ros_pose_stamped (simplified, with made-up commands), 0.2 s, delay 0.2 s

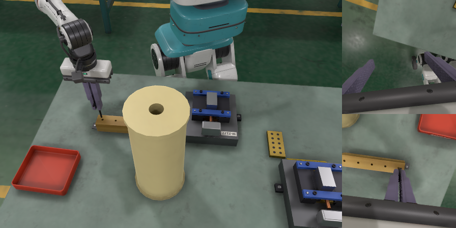R 305 -493 121, -1 0 -100, -43 -90 0, 4. L 398 362 293, 0 0 -100, 0 -100 0, 128. Base. Camera 952 -484 790, -61 22 -76, 34 94 0
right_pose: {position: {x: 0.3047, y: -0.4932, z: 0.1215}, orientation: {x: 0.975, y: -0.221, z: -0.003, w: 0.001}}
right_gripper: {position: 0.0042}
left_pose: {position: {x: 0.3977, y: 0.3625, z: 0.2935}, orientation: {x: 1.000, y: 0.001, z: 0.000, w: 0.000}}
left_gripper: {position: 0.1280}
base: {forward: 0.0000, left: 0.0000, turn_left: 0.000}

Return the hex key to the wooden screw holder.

right_pose: {position: {x: 0.3048, y: -0.4922, z: 0.1062}, orientation: {x: 0.975, y: -0.221, z: -0.001, w: 0.001}}
right_gripper: {position: 0.0000}
base: {forward: -0.0003, left: 0.0000, turn_left: 0.000}
